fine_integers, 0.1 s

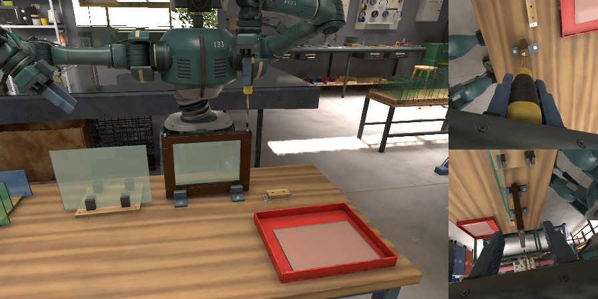R 391 -377 1077, -9 65 -76, -99 -14 0, 53. L 391 101 1129, 1 2 -100, 91 -41 0, 29. Base. Camera 1179 -112 1279, -90 17 -41, 18 98 1
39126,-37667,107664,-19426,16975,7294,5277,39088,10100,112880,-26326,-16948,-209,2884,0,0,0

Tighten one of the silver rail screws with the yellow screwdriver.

39137,-37652,107671,-19429,16973,7291,5277,39166,10172,112881,-21123,-23070,-160,119,-7,8,0
